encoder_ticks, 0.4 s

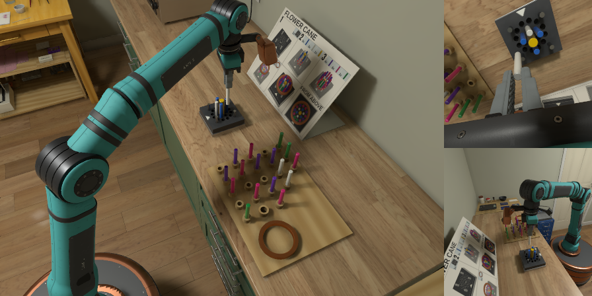R joints -36 15 65 0 100 35, 661 428 203, 0 -1 -100, 0 100 -1, 11. Camera 444 -363 861, 15 62 -77, 97 -24 0
1642,2223,2784,2043,3185,2452,11

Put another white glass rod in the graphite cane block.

1630,2236,2766,2047,3187,2465,0
